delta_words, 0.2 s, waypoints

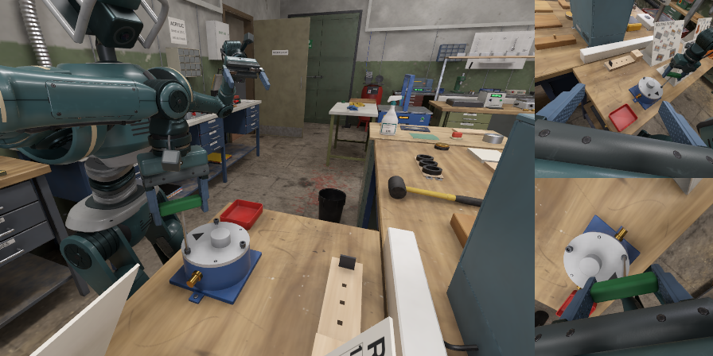R -166 257 419, 0 100 -1, -84 0 -54, 79. L -55 49 839, 33 50 -80, -90 -8 -42, 110. Base. Camera 443, 0 40 91, 100 0 0

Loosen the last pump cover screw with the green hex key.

R right 1 down 1 ccw 28 close 10 L right 0 B500500500
